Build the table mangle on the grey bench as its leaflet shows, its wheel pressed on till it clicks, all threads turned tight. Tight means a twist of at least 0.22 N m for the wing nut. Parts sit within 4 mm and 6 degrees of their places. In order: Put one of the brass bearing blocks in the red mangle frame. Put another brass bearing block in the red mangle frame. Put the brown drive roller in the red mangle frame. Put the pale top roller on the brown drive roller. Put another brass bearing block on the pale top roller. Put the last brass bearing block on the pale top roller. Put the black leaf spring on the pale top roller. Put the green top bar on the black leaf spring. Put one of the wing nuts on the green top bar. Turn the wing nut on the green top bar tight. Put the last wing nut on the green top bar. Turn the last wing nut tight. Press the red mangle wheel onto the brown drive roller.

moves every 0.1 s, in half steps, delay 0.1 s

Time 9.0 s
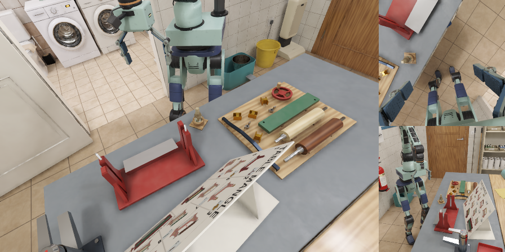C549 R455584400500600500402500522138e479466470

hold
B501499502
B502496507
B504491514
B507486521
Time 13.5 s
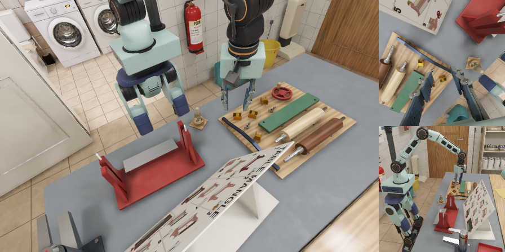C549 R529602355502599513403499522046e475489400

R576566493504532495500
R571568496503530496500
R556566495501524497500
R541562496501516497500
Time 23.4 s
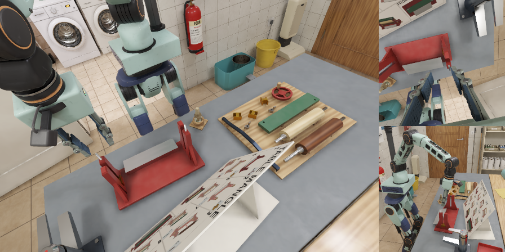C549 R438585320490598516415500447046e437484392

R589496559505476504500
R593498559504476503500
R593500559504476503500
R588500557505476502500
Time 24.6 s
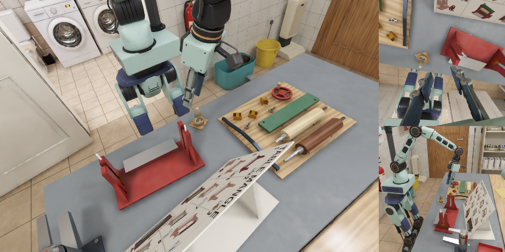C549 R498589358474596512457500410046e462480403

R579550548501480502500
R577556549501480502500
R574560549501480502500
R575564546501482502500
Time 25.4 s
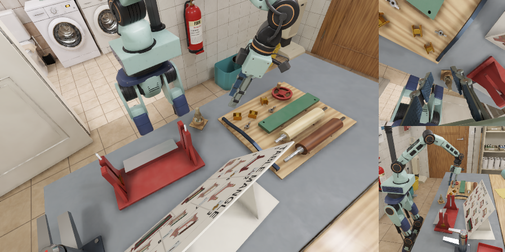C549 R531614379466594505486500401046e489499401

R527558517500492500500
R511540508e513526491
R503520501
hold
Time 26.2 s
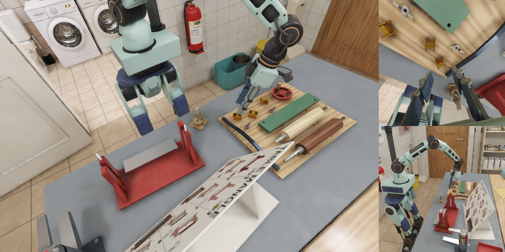C549 R536626382466594504490500400046e494506400

R500530500
R499534498499502498500
R499532498
R497526499
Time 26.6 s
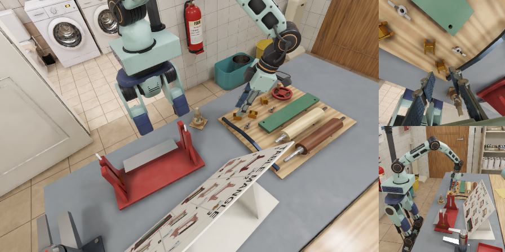C549 R536632382466594504490500401038e496510398

R500524500
R498524501
R498520501
R500510500
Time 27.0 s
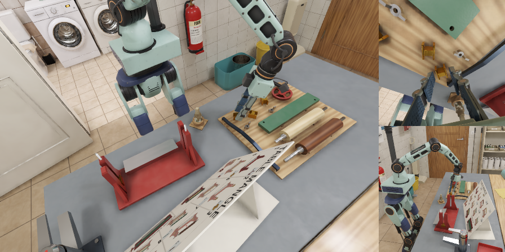C549 R535637382466594504489500401038e497512398

hold
hold
R500500500500500500462
hold
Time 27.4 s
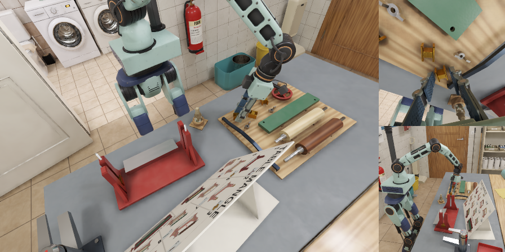C549 R535638382466594504490500401038e497513398

hold
hold
hold
hold
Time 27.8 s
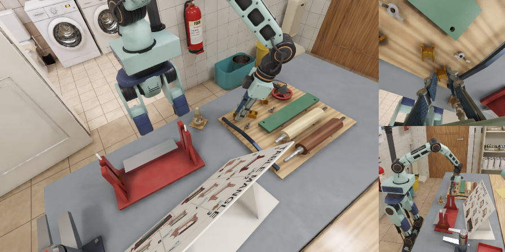C549 R535638382466594503490500401024e497513398

hold
hold
R501484502
R498466501
R497442499
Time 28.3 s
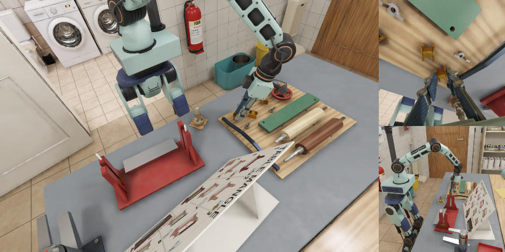C549 R536636382467594503490500401024e496510398

R493426495
R482412484501508502500
R471408475501518502500
R457412467501526502500
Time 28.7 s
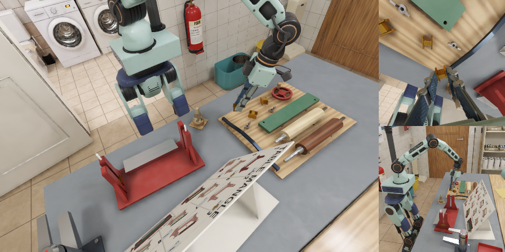C549 R533619380467594505486500401024e488499400

R446420459501530502500
R440426453501534502500
R438432449501536502500
R437438447501536502500
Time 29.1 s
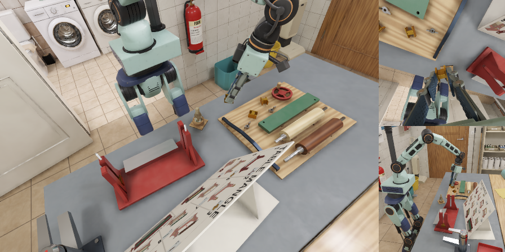C549 R521602371469594513462500407024e476490400

R436444448501536502500
R436452448501536502500
R436460448500536500500
R436468448500536500500
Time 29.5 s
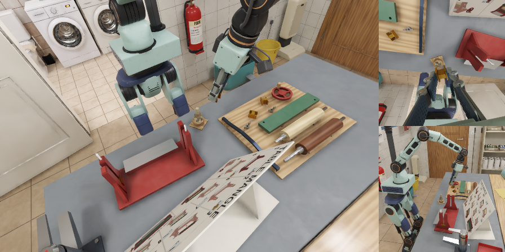C549 R507590359473594521438500421024e466486398

R436474448501536502500
R437482447501534502500
R439490451500534500500e465504478
R449500460500532500500e468506479
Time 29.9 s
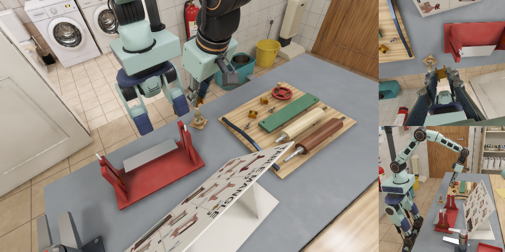C549 R493585348480594528419501441024e459486394

R461508469498526501500
R474518478498516501500
R483524486
R492518493
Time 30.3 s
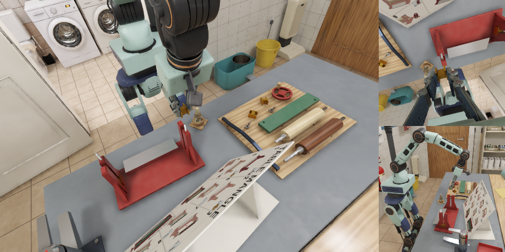C549 R485587342485594531411500455024e456488391

hold
R500498500
hold
R500502500
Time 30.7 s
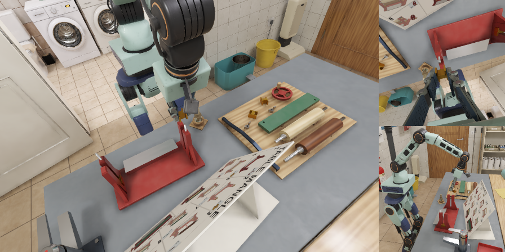C549 R484589341485594531411500455024e456488391

R500520500
R498538501
R498542501
R500538500
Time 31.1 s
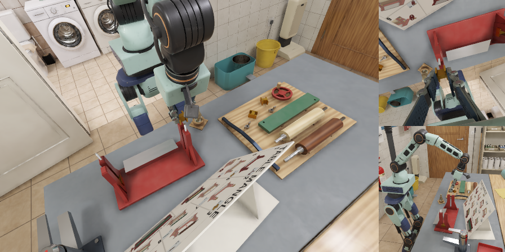C549 R484594341485594531411500455024e457490389

R500530500
R500528500
R500538500
R500550500
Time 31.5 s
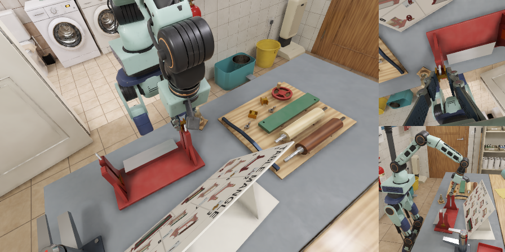C549 R484602341485594531411500455024e458493386

R499560498
R500564500
R500564500
R500564500
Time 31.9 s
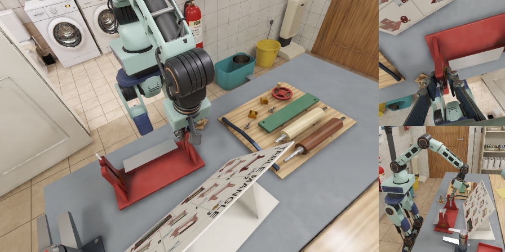C549 R484615341485594531411500455024e460500382

R500558500
R500552500
R500540500
R500528500
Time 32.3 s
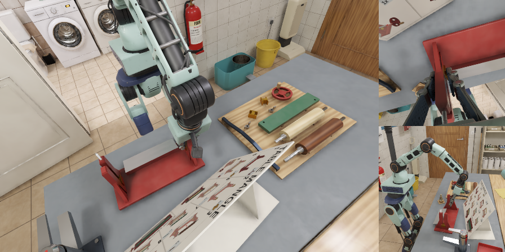C549 R484628341485594531411500455024e461506378

hold
R500502500
hold
hold
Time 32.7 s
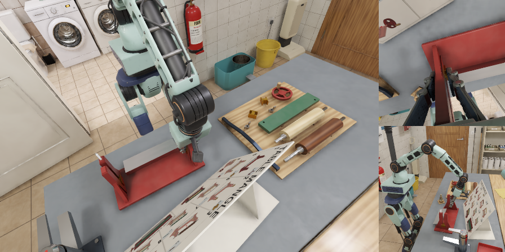C549 R484630341485594531411500455024e461507377

R500500500500500500510
R500500500500500500507
hold
hold
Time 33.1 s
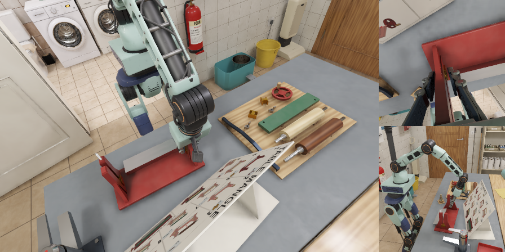C549 R484630341485594531411500455031e461507377

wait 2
R500474500
R500444500
R500416500
R500402500
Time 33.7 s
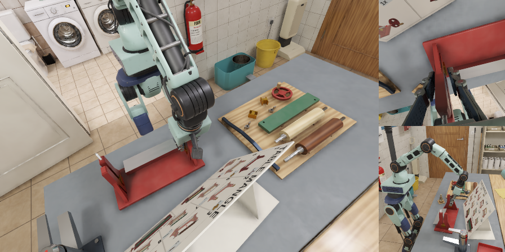C549 R484622341485594530411500455031e460500381

R500392500
R500390500
R500392500
R507398501503502501535
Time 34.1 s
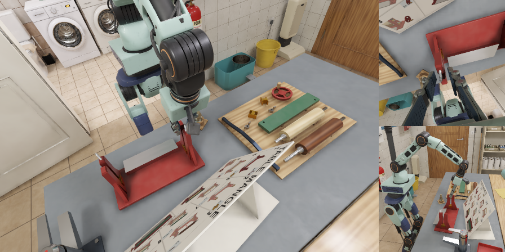C549 R484598341485594530411500455031e457490389

R532434501503512501500
R561474503503524501500
R583504505504532498500
R591516505503536496500
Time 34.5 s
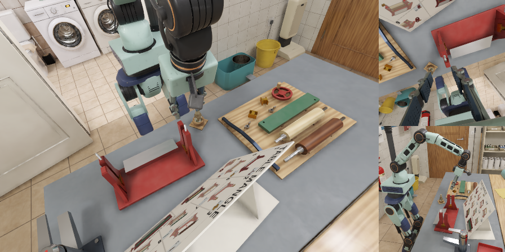C549 R493586342489594532406501467062e461491390

R594522506503538496500
R596524505501538497500e529534482
R596528505501536497500e528532485
R596528505500538496500
